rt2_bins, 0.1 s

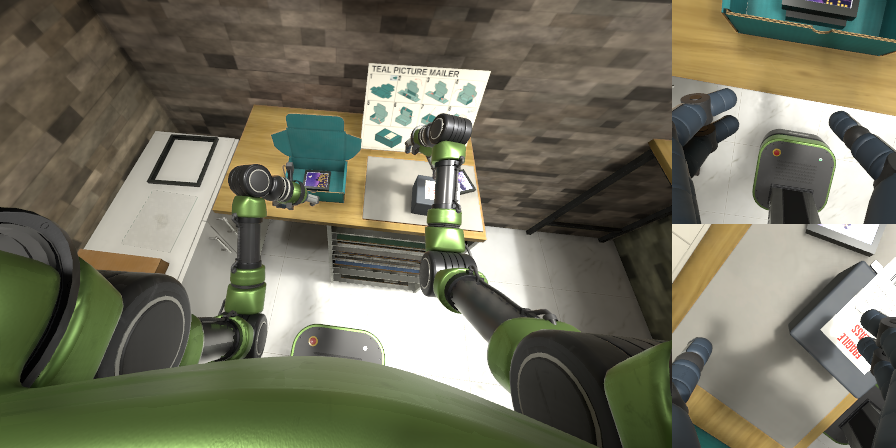R 707 -205 144, 19 -23 -96, -70 -72 3, 116, tips 0 -67 145, 12 66 147, -12 66 147. L 501 179 136, 34 3 -94, 9 -100 0, 71, tips 0 45 145, 12 -44 146, -12 -43 146. Base. Camera 97 8 815, 45 6 -89, 13 -99 0

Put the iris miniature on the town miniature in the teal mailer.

0 131 111 127 128 128 117 21 128 128 128 128 128 128 128 128 128 128 128 128 128 128 128 111 128 128 128 128 128 128 128 128 128 128 128 128
